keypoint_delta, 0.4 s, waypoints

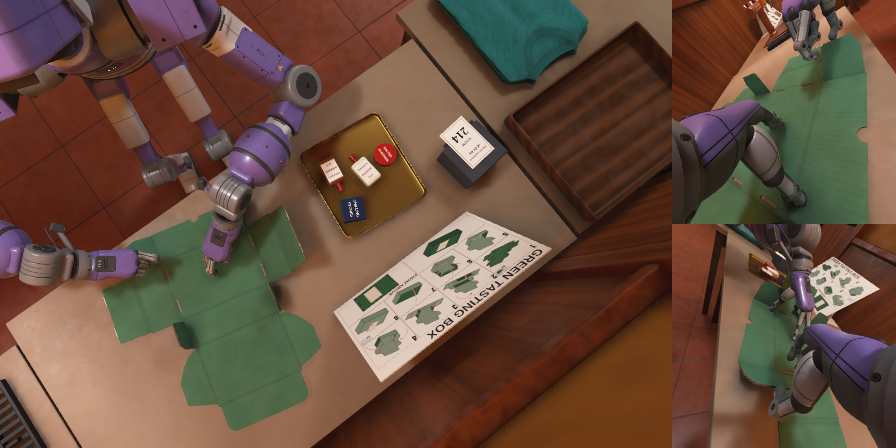R -470 1131 83, 10 99 0, 99 -10 5, 28, tips 17 17 106, 16 77 108, 6 43 74, -10 40 66. L -280 1165 121, 0 100 -3, 43 3 90, 96, tips 14 14 122, 24 -106 124, 5 -110 124, -10 -40 66. Base. Camera 1179, 0 99 15, 100 0 0

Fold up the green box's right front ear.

R480511489508499503499499502t500502499i500500500m500500500r500500500 L499509499500497503502504512t504496501i500500500m502507502r500500501 B500500500
